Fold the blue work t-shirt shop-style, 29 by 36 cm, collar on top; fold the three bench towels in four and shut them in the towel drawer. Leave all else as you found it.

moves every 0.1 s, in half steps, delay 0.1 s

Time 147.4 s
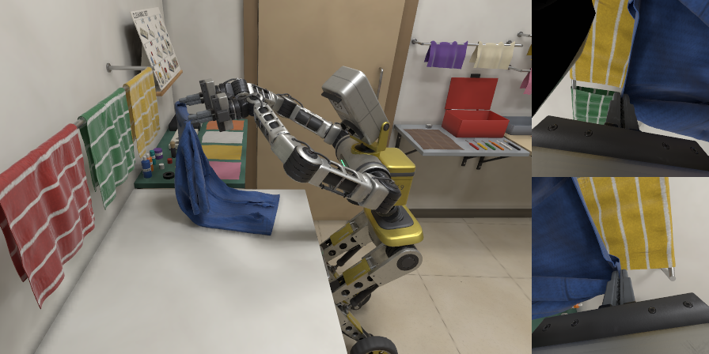C528 R425588546405517475484401496002e521608608 L440591509405517475517598504003e527606464

R491524506500494500500 L503526517500494500500
R494520505500494500500 L501522513500494500500
R497514505 L500518507500496500500
R498506503 L500508503
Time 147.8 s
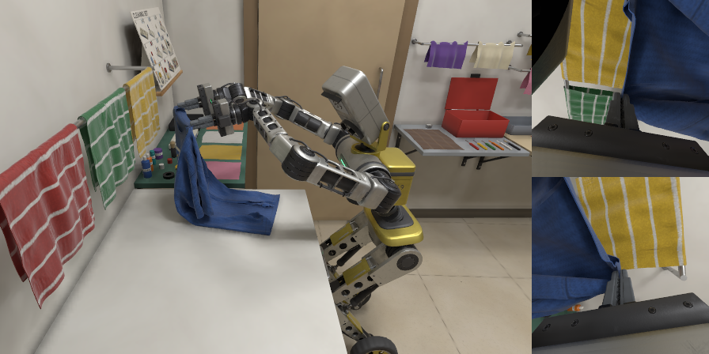C528 R423593547406517471484401495002e521612611 L440597512406518471517598505003e526607467

hold
L502500501
hold
hold
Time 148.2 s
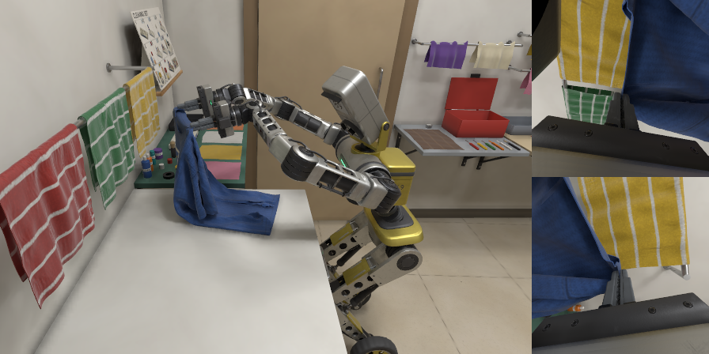C528 R422594548406517470483401495002e521612611 L440599513406517470517598505003e525607468

L500500500
hold
hold
hold
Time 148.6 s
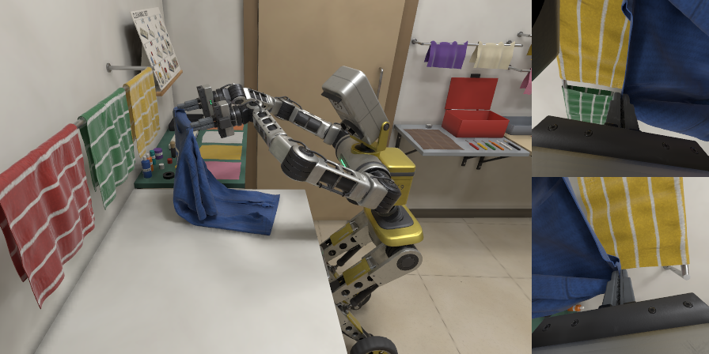C528 R422593548406517471483401495002e521612611 L440599513406517470517598505003e525607468

hold
hold
hold
hold
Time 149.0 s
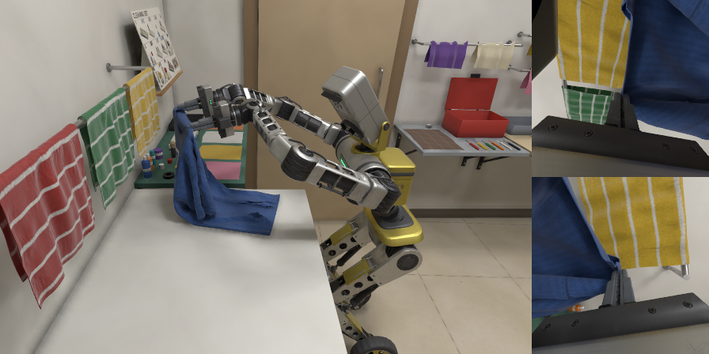C528 R422593548406517471483401495002e521612611 L440599513406517470517598505003e525607468

hold
hold
hold
R500500500
